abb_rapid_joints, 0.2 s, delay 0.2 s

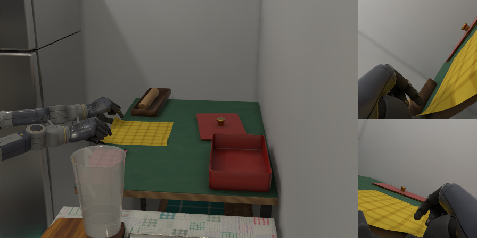R joints -21 11 -18 81 -75 -28 97, 574 52 17, 71 33 -63, 69 -12 71, 12, tips 15 28 124, 15 68 125, 6 43 74, -10 40 66, -21 39 59. L joints -4 11 0 82 -73 -20 54, 640 251 17, 68 40 -61, -69 8 -72, 6, tips 15 -31 125, 16 -59 126, 6 -43 75, -10 -40 66, -22 -39 59. Torso joints 512. Base. Camera 500 -1440 590, 21 92 -32, 98 -22 0
T_ROB_R: MoveAbsJ [-20.6,10.7,-18.0,81.4,-75.1,-28.1,97.0], vmax, fine, tool0;
T_ROB_R: g_MoveTo 12.2;
T_ROB_R: Set_thumb [14.8,28.2,124.3];
T_ROB_R: Set_index [14.9,67.7,124.9];
T_ROB_R: Set_middle [6.4,43.2,74.2];
T_ROB_R: Set_ring [-9.9,40.3,65.9];
T_ROB_R: Set_little [-21.5,39.0,59.3];
T_ROB_L: MoveAbsJ [-3.6,11.0,0.2,81.9,-73.0,-20.1,53.5], vmax, fine, tool0;
T_ROB_L: g_MoveTo 5.5;
T_ROB_L: Set_thumb [15.2,-30.6,124.6];
T_ROB_L: Set_index [16.1,-58.9,126.0];
T_ROB_L: Set_middle [6.3,-43.4,74.5];
T_ROB_L: Set_ring [-10.2,-40.2,65.9];
T_ROB_L: Set_little [-21.6,-39.5,59.3];
Set_torso [511.5];
Set_base [0.0,0.0,0.0];

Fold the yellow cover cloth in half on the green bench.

T_ROB_R: MoveAbsJ [-20.8,10.1,-18.3,81.2,-76.8,-28.4,98.7], vmax, fine, tool0;
T_ROB_R: g_MoveTo 4.0;
T_ROB_R: Set_thumb [15.0,34.7,124.3];
T_ROB_R: Set_index [14.8,63.0,124.9];
T_ROB_R: Set_middle [6.3,43.3,74.3];
T_ROB_R: Set_ring [-9.9,40.4,66.1];
T_ROB_R: Set_little [-20.9,39.1,59.1];
T_ROB_L: MoveAbsJ [-3.6,10.1,0.3,81.9,-75.2,-19.9,55.8], vmax, fine, tool0;
T_ROB_L: g_MoveTo 0.4;
T_ROB_L: Set_thumb [14.7,-39.7,124.7];
T_ROB_L: Set_index [17.1,-47.8,124.3];
T_ROB_L: Set_middle [6.3,-43.4,74.6];
T_ROB_L: Set_ring [-10.2,-40.2,65.8];
T_ROB_L: Set_little [-21.3,-39.5,58.7];
Set_base [-0.1,0.1,0.0];
